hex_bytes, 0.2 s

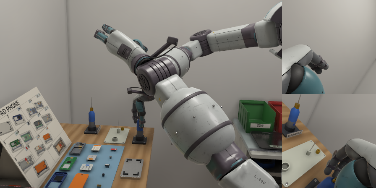R 4 532 1449, 1 100 1, -26 0 97, 42, tips 22 27 153, 34 89 154, 9 89 155. L -52 115 1068, -1 0 100, 91 43 1, 119, tips 21 14 152, 30 -130 154, 6 -130 154. Base. Camera 630, 0 27 96, 100 -2 0

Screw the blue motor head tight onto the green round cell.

7F57FE80A7FC7F332DA4F800800800800800800800800800800800800800800800000800800800800800800800800800800800800
